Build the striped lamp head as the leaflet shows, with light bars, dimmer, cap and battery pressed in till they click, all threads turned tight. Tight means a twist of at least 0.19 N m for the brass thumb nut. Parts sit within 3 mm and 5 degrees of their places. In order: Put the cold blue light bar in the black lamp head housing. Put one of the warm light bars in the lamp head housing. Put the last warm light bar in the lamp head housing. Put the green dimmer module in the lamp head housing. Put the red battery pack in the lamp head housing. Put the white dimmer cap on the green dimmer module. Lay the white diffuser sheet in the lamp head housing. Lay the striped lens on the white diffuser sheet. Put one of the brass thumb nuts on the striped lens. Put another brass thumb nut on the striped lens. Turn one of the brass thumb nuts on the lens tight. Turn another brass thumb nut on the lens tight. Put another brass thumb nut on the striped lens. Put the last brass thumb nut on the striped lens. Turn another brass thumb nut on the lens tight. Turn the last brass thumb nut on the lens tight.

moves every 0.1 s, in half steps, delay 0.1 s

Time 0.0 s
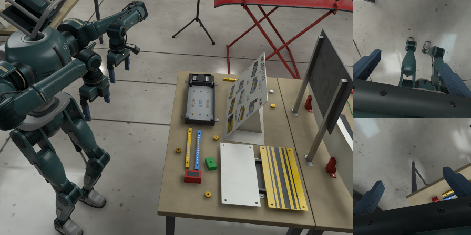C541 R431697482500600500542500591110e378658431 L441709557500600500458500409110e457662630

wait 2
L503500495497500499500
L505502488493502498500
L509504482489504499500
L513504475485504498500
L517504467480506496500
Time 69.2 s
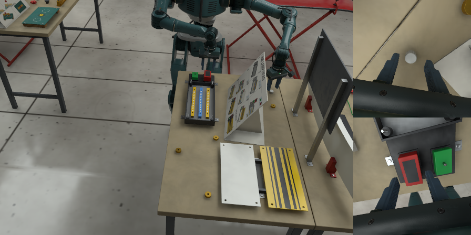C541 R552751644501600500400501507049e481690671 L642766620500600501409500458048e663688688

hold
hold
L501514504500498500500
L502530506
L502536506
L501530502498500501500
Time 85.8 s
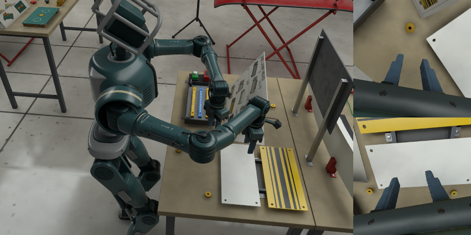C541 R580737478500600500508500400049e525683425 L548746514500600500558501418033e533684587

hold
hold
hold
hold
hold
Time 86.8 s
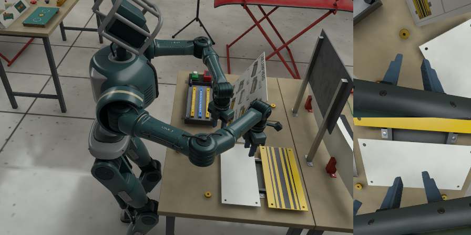C541 R579739471498600500526500404036e525684421 L555748513503600505570501429036e534684585

R479530400496422508500 L592520498526424483500
R477532394494418508500 L583522503527422487500
R478532391492418507500 L558532505522436491500
R479530393491418505500 L533546506517456495500
R480530397491418505500 L514550506510478497500
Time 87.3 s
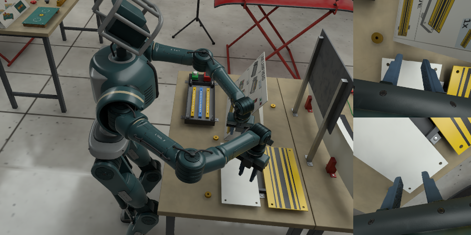C541 R573747444495599491584500445036e515686408 L575755513504595530599501485036e533687561

R483534407492424502500 L505544503
R489542432494446502500 L503528501
R493548458496470501500 L500510500
R496548480
R500540492
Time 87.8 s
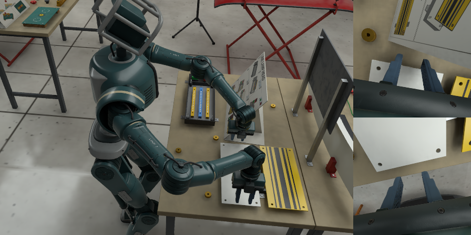C541 R570758425499599484600500492036e505689399 L576763514503595532600500491036e532692555

R500524500
hold
hold
R500500500
R500502500 L500502500
R499514498 L499514503
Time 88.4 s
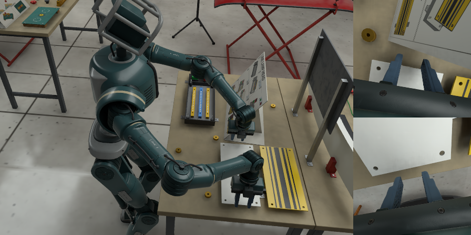C541 R570763425499599484600500492036e505691399 L576763514503595532600500491036e532692555

R497526499 L499528504
R497530499 L499532503
R501528502 L499528498
R500516508e508498506 L497518490
R502504514e508494506 L496506487
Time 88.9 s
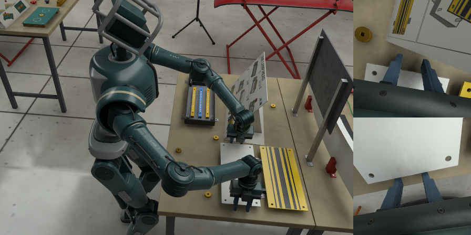C541 R569769425498599484600500492036e506693400 L576769514503595532600500491036e531696555

R502498518 L495498483
R504498526500498500500 L490498476
R504496526502498499500 L490500474
hold
hold
